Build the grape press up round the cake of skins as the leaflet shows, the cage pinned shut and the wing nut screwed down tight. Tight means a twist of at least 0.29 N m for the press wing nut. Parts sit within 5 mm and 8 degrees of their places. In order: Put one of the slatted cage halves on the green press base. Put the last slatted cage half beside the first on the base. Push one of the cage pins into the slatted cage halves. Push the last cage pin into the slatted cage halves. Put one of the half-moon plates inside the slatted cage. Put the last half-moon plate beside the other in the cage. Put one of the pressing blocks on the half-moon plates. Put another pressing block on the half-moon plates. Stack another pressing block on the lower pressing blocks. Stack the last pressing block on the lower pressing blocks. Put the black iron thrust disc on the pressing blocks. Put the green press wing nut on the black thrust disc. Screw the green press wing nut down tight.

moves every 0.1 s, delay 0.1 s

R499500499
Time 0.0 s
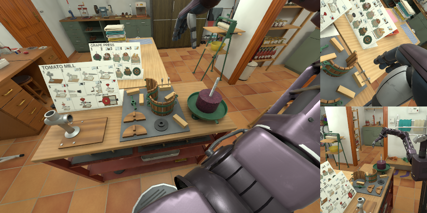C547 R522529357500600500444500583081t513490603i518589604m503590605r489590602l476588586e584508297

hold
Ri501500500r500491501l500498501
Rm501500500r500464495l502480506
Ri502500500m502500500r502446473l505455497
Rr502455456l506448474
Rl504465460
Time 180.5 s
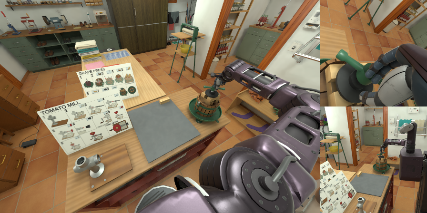C547 R586602383501600501529499596017t513524605i520554606m506553606r491534555l482532550e600555295

R478513515t500505500i500493500m500494500
R476509530t500505500i500493500m500494500
R485505540t500505500i500493500m500494500
R499502543t500505499i500494499m500495499
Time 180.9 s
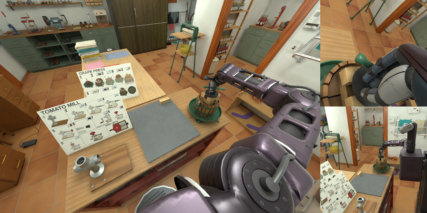C547 R578606390500600500528500596002t513529605i520546606m505543605r491534555l482532550e594553306

R517501539t500505500m500500501
R530500530t500505500
R540499514
R543499499t500505498i499498499m500499499l500501499
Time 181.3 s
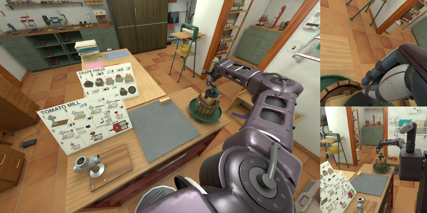C547 R586607404500600500528500596000t513533605i520542605m505541605r491534555l482532550e585552315

R540500482m500499499r500500498l500501498
R531500468
R517500458t500506498i499497499m500497499r500500498l500500498
R501500454t500511496i498494498m499495498r500500498l500500498
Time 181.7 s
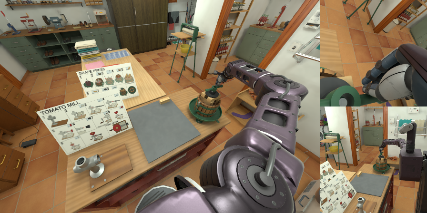C547 R600607396501600500528499596000t513535604i520542605m505542605r491534554l482533549e595553304

R483499458t501514494i498492497m499493496r500500498l501500498e524507461
R469500467r500500498l501501498e514508474
R458500483r500500498l501501498
R454500499t501512495i497493497r500500498
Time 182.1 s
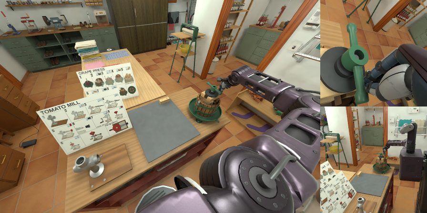C547 R591607382501600501529499596000t513537603i521541605m505540604r491534551l482534546e601555293

R457501516r500500498l500500498
R465501529r500501498l500500498
R480500539r500501498
R495500543r500501498l500501499
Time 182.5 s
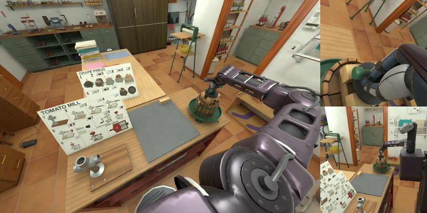C547 R579607389501600500529499596000t513537603i520541605m505539604r492535549l482534544e594553305

R514501540l500501499
R528500532t500504499i499497499m500499500r500501498l500501498
R539500517t500502500i499498500m500501501r500501499l501500500
R543499503t500502499i499499500r500500501l500499501
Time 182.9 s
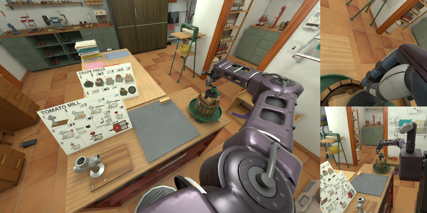C547 R587608404500600500528500596000t513536604i520542605m505540605r492536547l482535542e585552315

R541499485t500502499r500499503l500499503
R533499470m499500500r500499503l500499503
R519500459i500496499m499497500
R504500454t501508497i499495498m499497498r500500501
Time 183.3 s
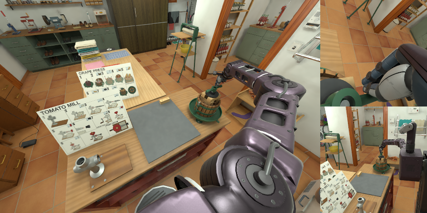C547 R600608395501600501528499596000t513536604i520542606m504541605r492535550l482534545e594553305

R486500457t501513494i498493497m500494496r500500499l501500500e525505461
R471500465t501514495i497493497r500501498l500501498e516508471
R460500480t501512495e506505489
R454500495r500501498
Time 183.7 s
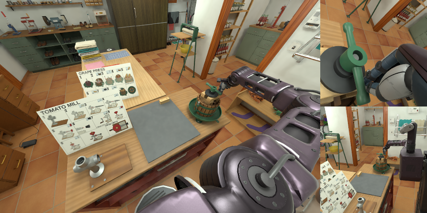C547 R592608382501600501529499596000t513539603i520542606m505540604r492536549l482535544e601555294

R456501513l500500499
R463501527l500500499
R478500538r500500499
R493500543
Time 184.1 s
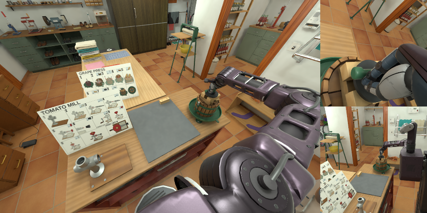C547 R579608388501600500529499596000t513539603i520542605m505539604r492536548l482535543e595553305

R511501541
R525501535t500503499i499496498m500499499r499501498l500501499
R537499520t500499500i500498499m500501500r499500500l501500500
R543498505r500500502l501499502
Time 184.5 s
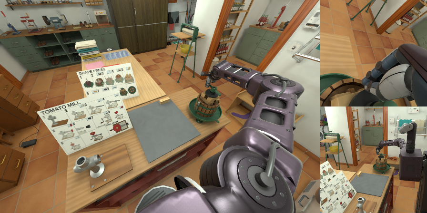C547 R585609403500600500528500596000t513538603i520542605m505540604r491536546l481535542e585552315

R542499487r500499503
R536500473r500499503l500499503
R522500461i499496499m500498500
R507500455t500503499i499497499r500499502
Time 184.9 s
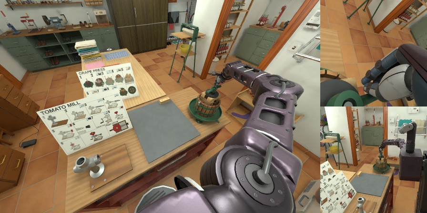C547 R600609398500600500528499596000t513537603i521542605m505541604r491535550l482534545e593553306

R488500456t500509497i498494498m500496498r500500501
R474500463t501512495i497493497m499495497r500501499l501501499e518504468
R461500477i497493497m500494496r500501498l501501498e508505485
R455500492i497492497m500493497
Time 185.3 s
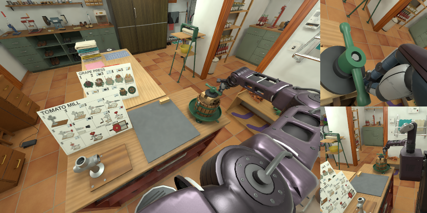C547 R593609382501600501529499596000t513538603i520540605m504539604r491535550l482534545e601554294

R455501510i498494497m500495497r500501498l500500498
R462501524r500501498l500500499
R475501536t500508497i498496498m499498498r500500499
R489500542t502511496i498496498m500496498
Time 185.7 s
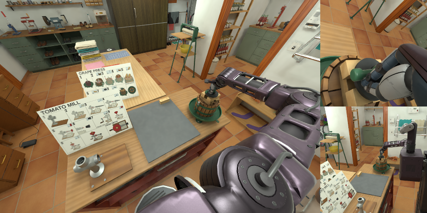C547 R579609387501600500529499596000t512538603i520539604m504538604r492536548l482535543e595553304

R507500542i498495498m500496498
R522500537t501504499i499499500m500500499r500501498l500501499
R536500523t500499500i500501501m500502501r499500500l500500501
R543499509r500499502l501499502
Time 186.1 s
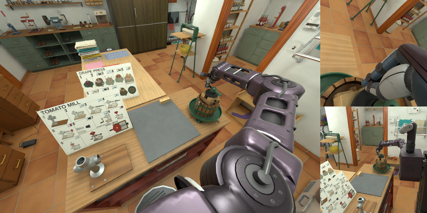C547 R586609404500600500528500596000t513538603i520542605m505539604r491536547l482535543e586553315

R543499491t499500499r500499504l501499503
R537500476m499501500
R525500462t499500499
R510500455i500497499m499498500
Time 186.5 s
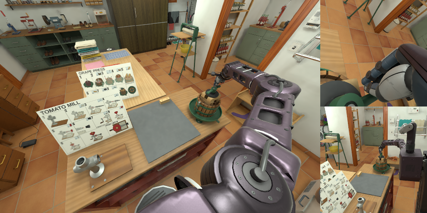C547 R600610397501600500528499596000t513538603i521542606m504540605r492535551l482534546e592553307

R492500455t500505498i499496498m500498499
R476500461t501510496i498493497m500495497r500500499l500500499
R463500474r500500498l500500498
R456500488i497491497m500494497
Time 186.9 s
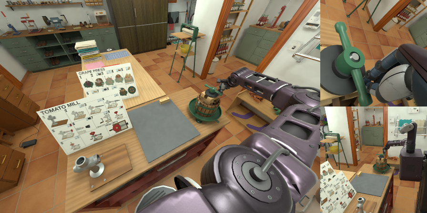C547 R595610383501600501529499596000t513539602i521542605m504539604r492535550l482534545e601552294

R459500503t501509497i497493497m501496497r500501498
R467500511r500501498l500501499
R481500510
R491500504i497495498l500501499
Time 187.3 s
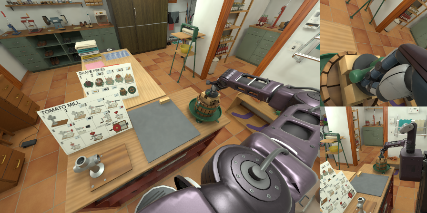C547 R582610384501600501529499596000t513540602i521540605m504539604r492536548l482535543e598552299

hold
Rt500501500i498498499m500499500r500501498l500501499
Rt499497500i500498499m500500501r499500500l501500500
Rr500499502l501499502
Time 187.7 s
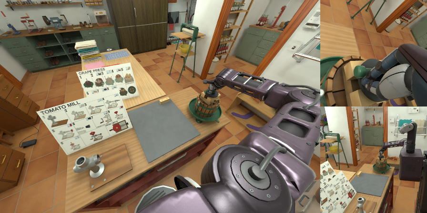C547 R581610384500600501528499596000t513540603i520542606m505540604r492537546l481536542e598552299

Ri500498500r500498503
R499500500m500501500r500499503l500499502
R499500501t499499500l500499502
hold
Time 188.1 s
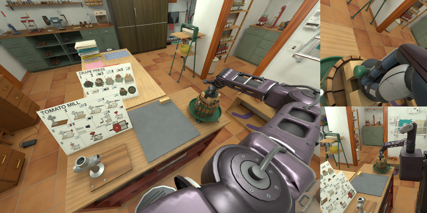C547 R581610384500600500528499596000t513538602i521542605m505540605r492535550l482534545e598552299

Rm499501500
hold
Rt500499500i500499500
R498499500m500501501
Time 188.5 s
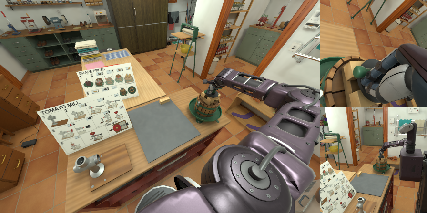C547 R581610385500600500528499596000t513538602i521542605m504540604r491535550l482534546e598552299

R496499502
R495499504i500499500
R494499505t500499500
R493499505500499500500i500501500
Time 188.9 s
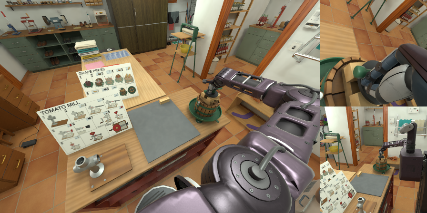C547 R580610386501600500529500596000t513538602i521541605m504540605r491535550l482534546e597553301

R493499505
R493499506
R493500506
R493500507
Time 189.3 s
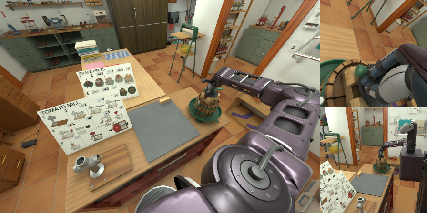C547 R579610388501600500528500596000t513537602i521541605m504539604r491535550l482534546e595553303

R493500508
R493500509
R493500510
R493500509
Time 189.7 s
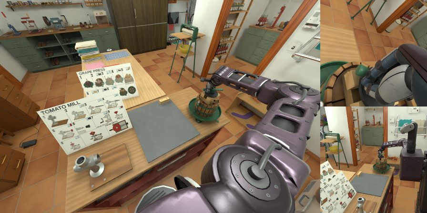C547 R578610390501600500529500596000t513536602i520540605m504536603r491535550l482534546e594553306

hold
Ri501502501
Rt500500499m499506503
hold
Rm499507503
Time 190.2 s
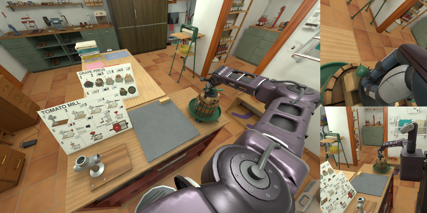C547 R578610391501600500529500596000t513535602i520539605m504535602r491535550l482534546e593553306

R494500505i502503501
R494500504t499500500i502504501
R496499497
R499497490m498508504
R501486486t499494501i503508503m499510504r500500501l501500501
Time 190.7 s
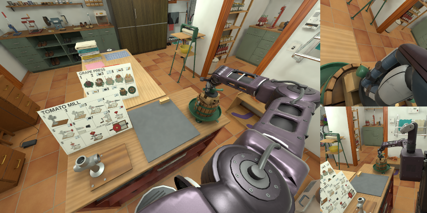C547 R578610389501600500528499596000t513535601i521541605m503538604r491535550l482534546e595553304

R502473486t499483502i503516503m500518503r500500502l500500501
R502459485t500477502i501523501m500522501
R504455483t500481501m500521499r500500502l500500501
R508457474i499513499m501513499l500500501
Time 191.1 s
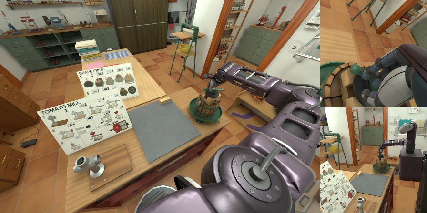C547 R580596383501600501528499596034t512516603i523562607m503561607r491535552l482533547e600551297

R513464465t500496500i498505499m502505499r500500502l500500501
R514472463i498501499l500500501
R512479467l500500501
R507488479t501501501l501500501e506494481
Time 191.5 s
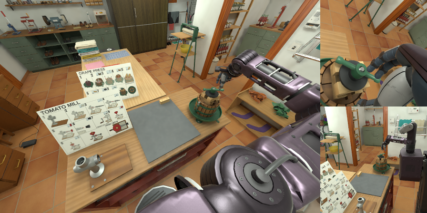C547 R585585371501600501528499596042t512511603i521567606m504567606r491535554l481533548e605551285

R502495492r500499501l501500501
Ri499499499m501499499
Rl500500501
Rt500501500r500499501
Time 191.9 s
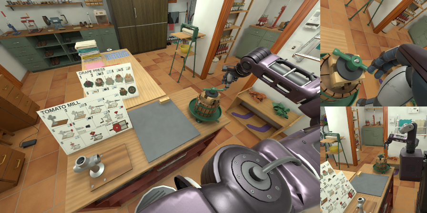C547 R586583367501600500528499596041t513512604i520566605m505566605r491534555l482533549e606549283

hold
hold
R498499499
hold
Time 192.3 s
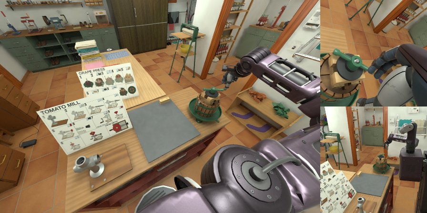C547 R586583367500600500528500596040t513513604i520565605m505565605r491533556l482533550e606549283

hold
hold
hold
hold
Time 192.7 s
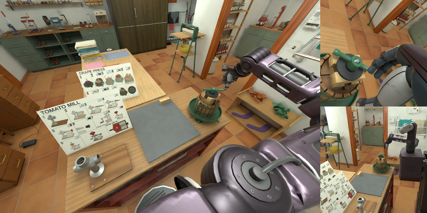C547 R586583367500600500528500596040t513513604i520565605m505565605r491533556l482533550e606549283

hold
hold
hold
hold
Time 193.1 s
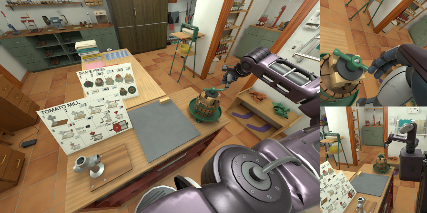C547 R586583367500600500528500596040t513513604i520565605m505565605r491533556l482533550e606549283

done
